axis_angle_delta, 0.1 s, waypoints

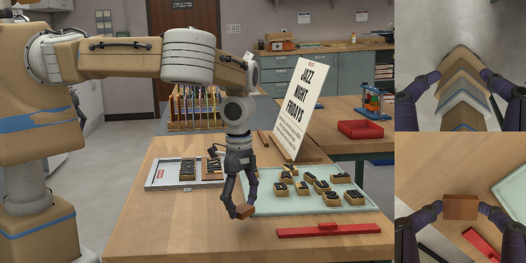R 289 -515 53, 0 0 -100, 100 5 0, 45, tips 0 -31 146, 0 31 146. L 298 298 118, 0 1 -100, 71 -70 0, 56, tips 0 37 146, 0 -36 147. Base. Camera -396 -1092 467, 67 70 -25, 71 -70 -6

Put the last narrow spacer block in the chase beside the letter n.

right position: 2.7 7.1 1.1; rotation: -0.01 0.01 1.00 30.9; gripper: 3.0; thumb: 0.0 1.1 -0.3; index: 0.0 -1.7 -0.4
left position: 0.0 0.1 0.0; rotation: -0.93 0.15 -0.35 0.3; gripper: 5.6; thumb: 0.0 0.0 0.0; index: 0.0 0.0 0.0
base: 0.0 0.0 0.0
